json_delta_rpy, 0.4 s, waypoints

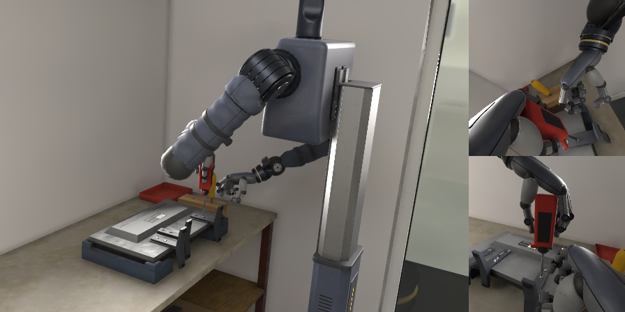R 350 -154 166, 14 60 -79, 97 8 24, 16, tips 17 25 107, 17 69 108, 6 43 74, -10 40 66, -22 39 59. L 415 -119 242, 1 -1 -100, -26 97 -1, 36, tips 15 -22 124, 20 -73 125, 4 -73 125, -13 -69 121, -28 -69 109. Base. Camera -423 1335 794, 43 -86 -27, -88 -47 7

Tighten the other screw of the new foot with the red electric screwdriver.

{"right": {"position": {"x": 0.8, "y": -0.3, "z": -0.3}, "rotation": {"roll": 0.0, "pitch": 0.1, "yaw": 0.0}, "grip": 0.16, "thumb": {"thumb_x": 0.5, "thumb_y": 0.2, "thumb_z": -0.5}, "index": {"index_x": 0.0, "index_y": 0.1, "index_z": 0.0}, "middle": {"middle_x": 0.0, "middle_y": -0.2, "middle_z": -0.2}, "ring": {"ring_x": 0.0, "ring_y": 0.0, "ring_z": 0.1}, "little": {"little_x": 0.2, "little_y": 0.0, "little_z": 0.0}}, "left": {"position": {"x": -0.8, "y": 2.1, "z": -8.1}, "rotation": {"roll": 0.4, "pitch": 0.2, "yaw": 0.0}, "grip": 0.22, "thumb": {"thumb_x": 0.9, "thumb_y": -28.1, "thumb_z": -8.7}, "index": {"index_x": 0.3, "index_y": 17.1, "index_z": -4.0}, "middle": {"middle_x": 0.1, "middle_y": 8.4, "middle_z": -2.4}, "ring": {"ring_x": 0.7, "ring_y": 4.8, "ring_z": -1.4}, "little": {"little_x": 0.1, "little_y": 0.1, "little_z": 0.0}}}
